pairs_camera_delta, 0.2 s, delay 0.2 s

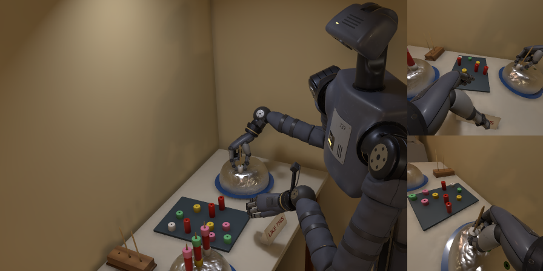R 144 125 1846, 8 99 7, -100 8 0, 10, tips 15 29 124, 15 63 125, 6 44 68, -10 42 61, -22 40 55. L 217 236 1593, 13 33 93, 99 -1 -13, 96, tips 15 12 123, 21 -106 124, 4 -106 125, -13 -107 122, -28 -104 102. Camera 1907, -7 -88 -48

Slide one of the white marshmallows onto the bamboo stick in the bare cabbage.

R: position x=-1 y=-13 z=-2 grip=+7 thumb thumb_x=+0 thumb_y=-5 thumb_z=+0 index index_x=+0 index_y=+5 index_z=+0 middle middle_x=+0 middle_y=+0 middle_z=+0 ring ring_x=+0 ring_y=+0 ring_z=+0 little little_x=+0 little_y=+0 little_z=+0 | L: position x=+0 y=+0 z=+0
